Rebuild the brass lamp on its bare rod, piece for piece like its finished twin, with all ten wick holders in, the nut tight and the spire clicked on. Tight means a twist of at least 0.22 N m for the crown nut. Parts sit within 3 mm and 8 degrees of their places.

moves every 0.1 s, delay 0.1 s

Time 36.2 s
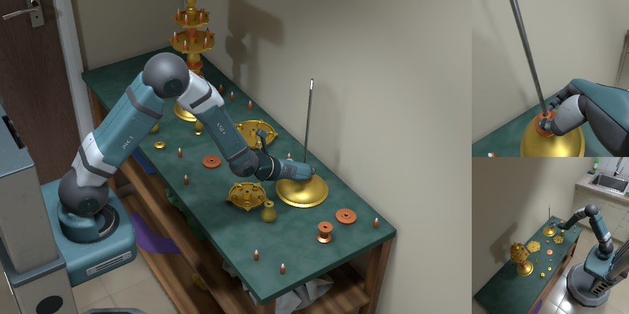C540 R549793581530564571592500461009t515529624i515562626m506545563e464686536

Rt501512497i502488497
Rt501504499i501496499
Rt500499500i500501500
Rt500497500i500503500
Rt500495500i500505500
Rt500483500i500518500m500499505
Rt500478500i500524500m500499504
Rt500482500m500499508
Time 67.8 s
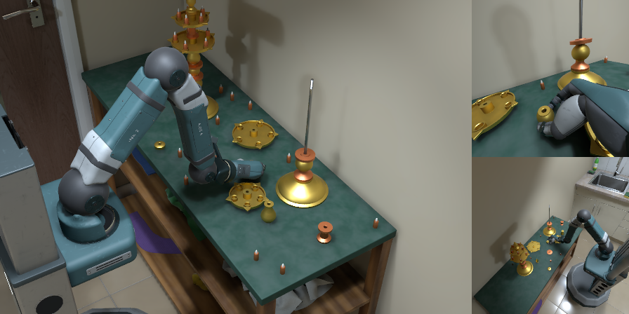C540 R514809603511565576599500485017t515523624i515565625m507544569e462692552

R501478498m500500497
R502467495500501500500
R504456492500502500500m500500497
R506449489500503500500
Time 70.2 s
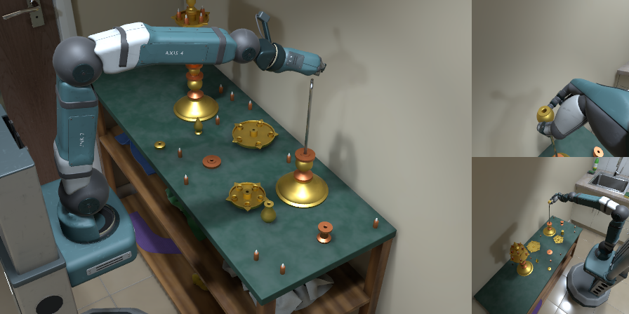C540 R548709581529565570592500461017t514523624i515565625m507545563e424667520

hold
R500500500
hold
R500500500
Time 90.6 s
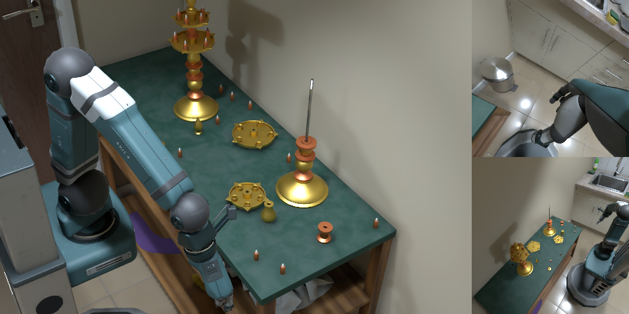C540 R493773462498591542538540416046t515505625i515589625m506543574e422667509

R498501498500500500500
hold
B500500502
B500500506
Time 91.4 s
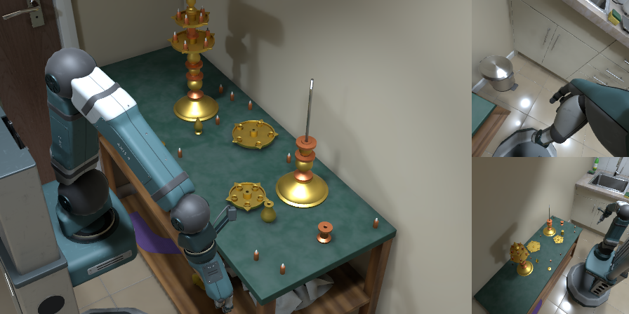C540 R493773462496591542539540417046t515505625i515589625m506543574e422667509

B500500540
B500500546
R501500501 B500500553
B500500558
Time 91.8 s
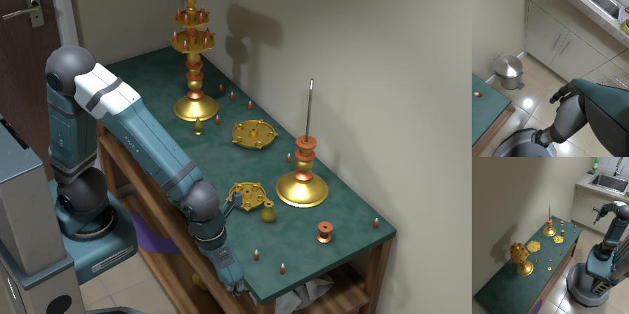C540 R497773473491591541548540422046t515505625i515589625m506543574e422667512

B500500563
B500500568
B500500572
B500500576
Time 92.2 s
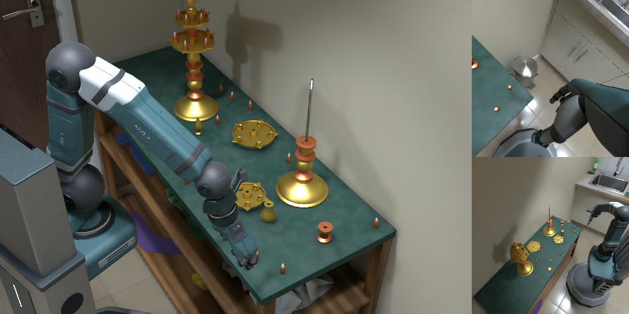C540 R502773489485591539560540431046t515505625i515589625m506543574e421667515

B500500579
B500500582
B500500584
B500500586
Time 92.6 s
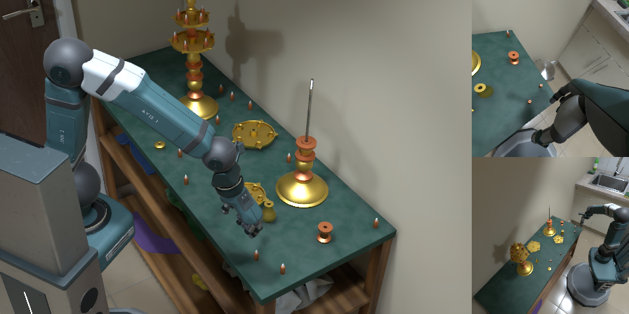C540 R503773515475591534576540448046t515505625i515589625m506543574e418667520

B500500587
B500500587
B500500587
B500500587
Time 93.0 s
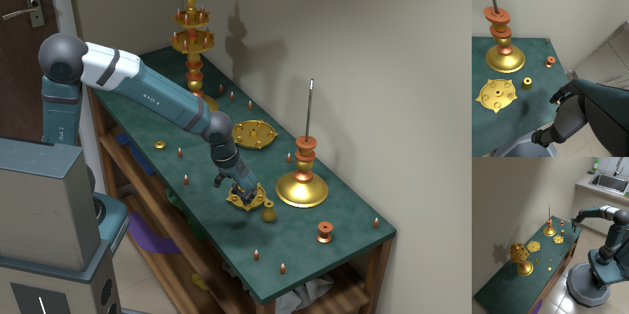C540 R498773540467591527586540469046t515505625i515589625m506543574e415667524

B500500586
B500500584
B500500582
B500500579
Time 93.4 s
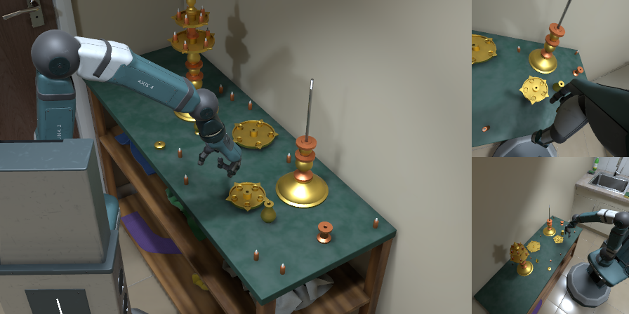C540 R489773561462591519591540489046t515505625i515589625m506543574e411667527

B500500576
B500500572
B500500567
B500500562
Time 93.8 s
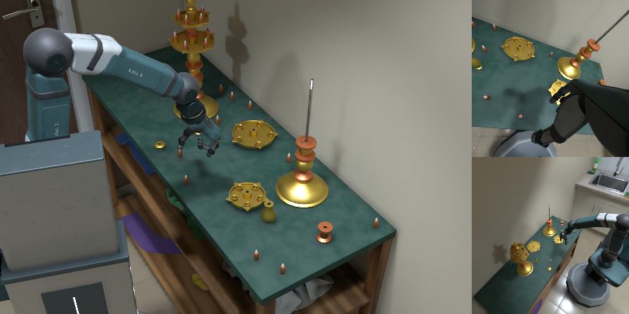C540 R472773582459591509591540512046t515505625i515589625m506543574e406667528

B500500557
B500500552
B500500545
B500500539
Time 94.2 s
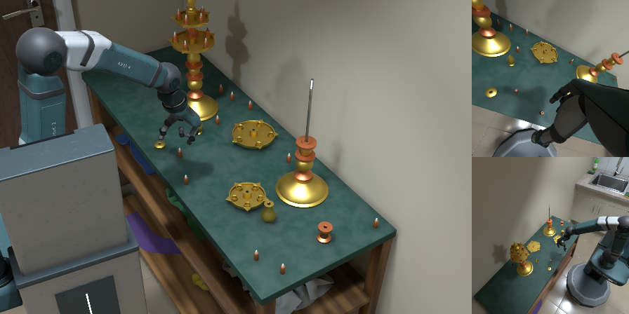C540 R459773593458591501587540528046t515505625i515589625m506543574e402667529

B500500533
R500499500 B500500526
B500500519
B500500512
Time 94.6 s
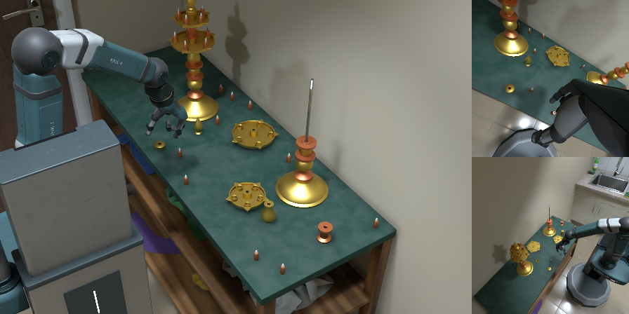C540 R450773598458591497584540536046t515505625i515589625m506543574e400667529

R501500499 B500500506
B504500501
R500500500 B511500500
B520500499
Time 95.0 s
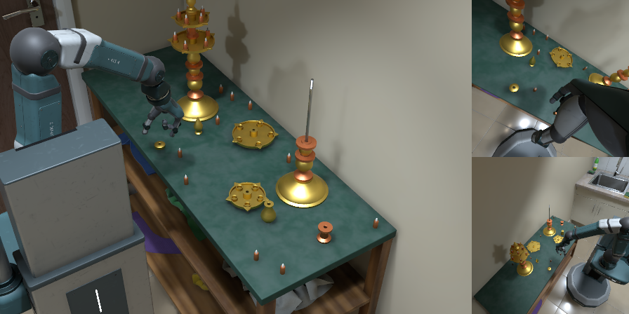C540 R448773599458591496583540538046t515505625i515589625m506543574e399667529

B529500499
B538500500
B545500500
B552500500
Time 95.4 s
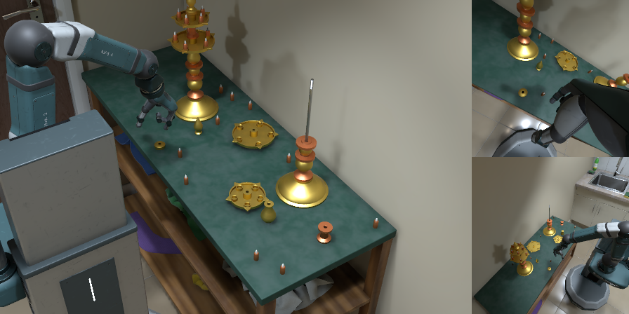C540 R442773609458591496583540538046t515505625i515589625m506543574e393667539

B558500500
B563500500
B567500500
B570500500
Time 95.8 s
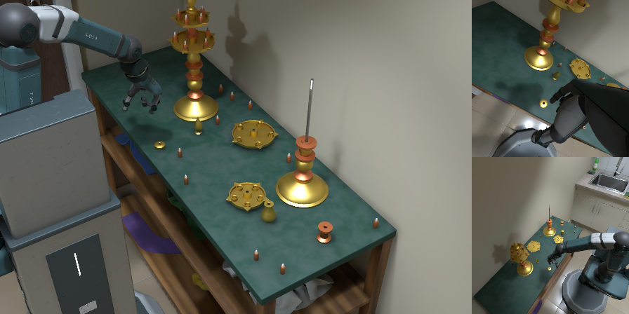C540 R429773629458591496583540538046t515505625i515589625m506543574e380667559

B572500500
B572500500
B572500500
B570500500
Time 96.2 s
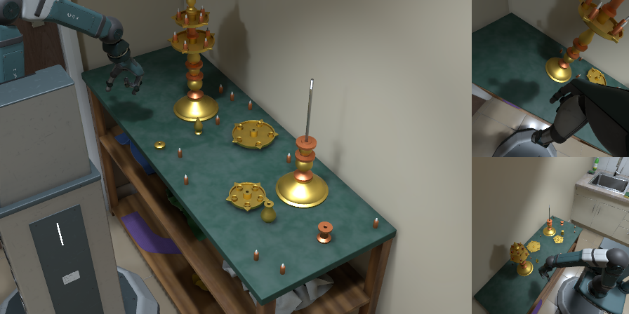C540 R412773654458591496583540538046t515505625i515589625m506543574e364667584

B567500500
B564500500
B558500500
B552500500
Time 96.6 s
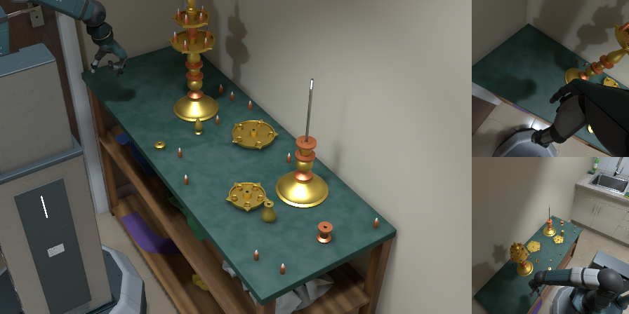C540 R397773678458591496583540538046t515505625i515589625m506543574e349667608

B546500500
B538500500
B530500500
B521500500
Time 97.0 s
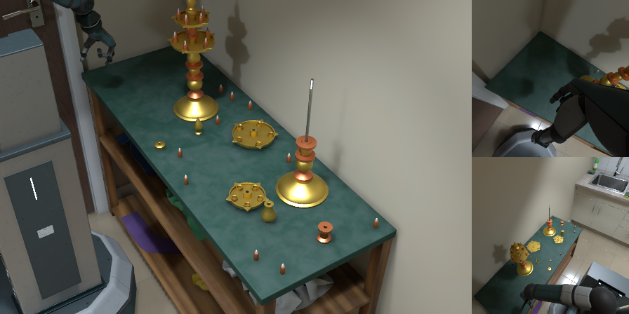C540 R386773695458591496583540538046t515505625i515589625m506543574e338667625

B512500500
B504500498
B501500489
B500500475
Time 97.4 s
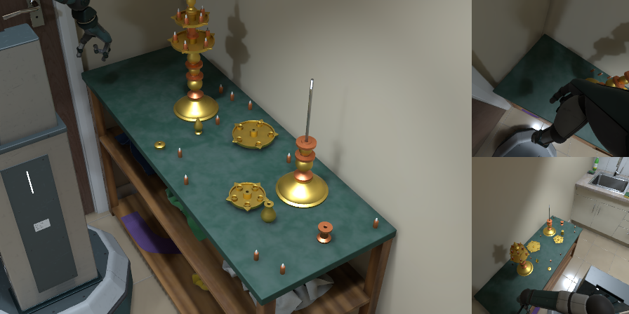C540 R383773700458591496583540538046t515505625i515589625m506543574e335667630

B500500460
R501500500 B499500447
B500500436
B500500429
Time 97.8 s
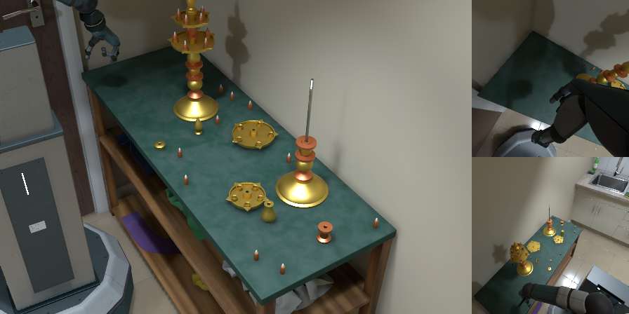C540 R390773696458591500586540531046t515505625i515589625m506543574e337667630

R500500500 B500500426
B500500425
B500500427
B500500433
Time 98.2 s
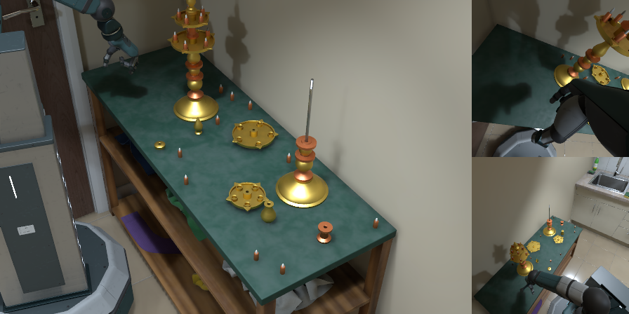C540 R407773682459591508591540512046t515505625i515589625m506543574e341667629

B500500442
B500500453
B500500467
R500500500 B500500482
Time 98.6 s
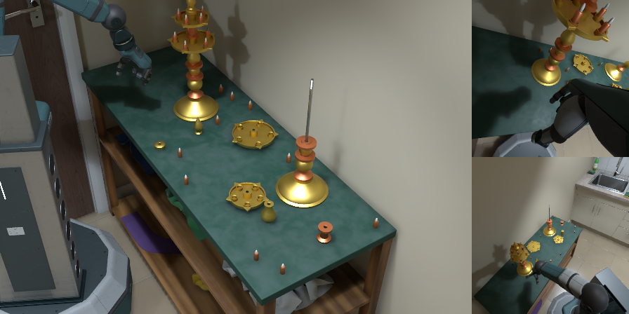C540 R420773668461591516591540495046t515505625i515589625m506543574e345667628

hold
R499500501
hold
R500500500
